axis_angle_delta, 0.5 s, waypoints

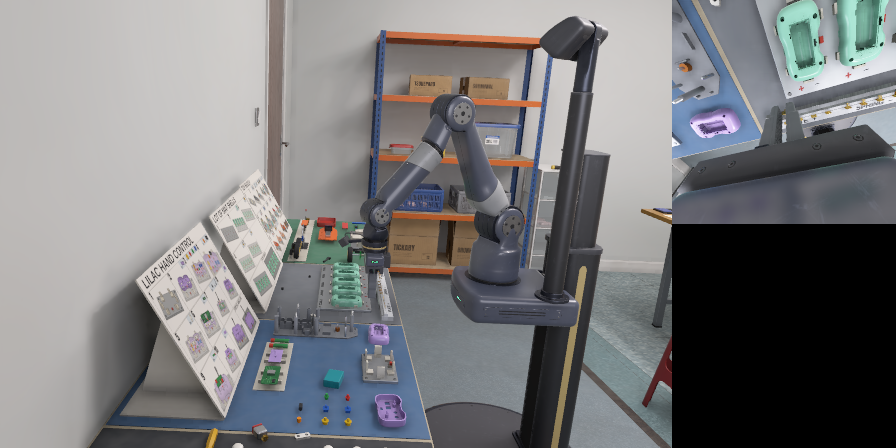R 433 152 54, -1 0 -100, 0 -100 0, 9. Base. Camera 542 1524 582, 0 -97 -24, -100 -1 4

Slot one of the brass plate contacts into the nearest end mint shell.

position: 4.4 -4.0 -0.6; rotation: 0.25 -0.97 -0.02 0.3; gripper: 0.8
base: 0.0 0.0 0.0
